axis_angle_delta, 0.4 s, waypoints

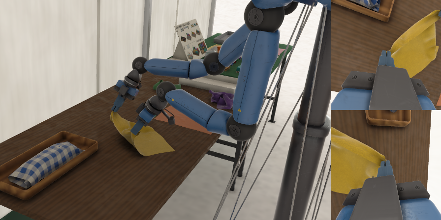R 688 -16 929, 34 35 -87, 93 3 37, 2. L 516 130 929, 52 2 -85, 8 -100 3, 2. Base. Camera -92 1401 1632, 33 -86 -40, -92 -39 7

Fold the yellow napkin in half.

right position: 2.2 3.0 0.1; rotation: -0.19 0.54 0.82 6.9
left position: 0.8 1.4 0.0; rotation: 0.20 0.52 0.83 6.8; gripper: 0.3
base: 0.0 0.0 0.0
